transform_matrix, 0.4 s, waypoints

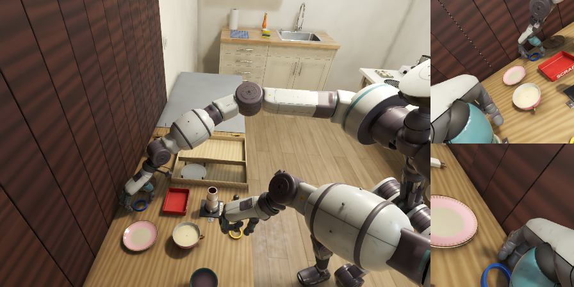R 1007 -336 23, 1 0 -100, 97 25 1, 75, tips 21 10 153, 34 105 155, 9 106 155. L 707 10 201, 0 0 -100, -94 34 0, 27, tips 21 -25 153, 22 -91 155, 9 -54 92. Camera 936 413 900, -26 -75 -61, -95 30 4
right matrix: -0.255 0.967 0.008 1.007 0.967 0.255 -0.003 -0.336 -0.005 0.006 -1.000 0.023; gripper: 0.075; thumb: 0.021 0.010 0.153; index: 0.034 0.105 0.155; middle: 0.009 0.106 0.155
left matrix: -0.336 -0.942 0.005 0.707 -0.942 0.336 0.002 0.010 -0.003 -0.004 -1.000 0.201; gripper: 0.027; thumb: 0.021 -0.025 0.153; index: 0.022 -0.091 0.155; middle: 0.009 -0.054 0.092

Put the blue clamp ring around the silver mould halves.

right matrix: -0.255 0.967 0.010 1.008 0.967 0.255 -0.003 -0.335 -0.006 0.009 -1.000 0.018; gripper: 0.071; thumb: 0.021 0.013 0.153; index: 0.034 0.102 0.155; middle: 0.009 0.102 0.154
left thumb: 0.021 -0.024 0.153; middle: 0.009 -0.055 0.092
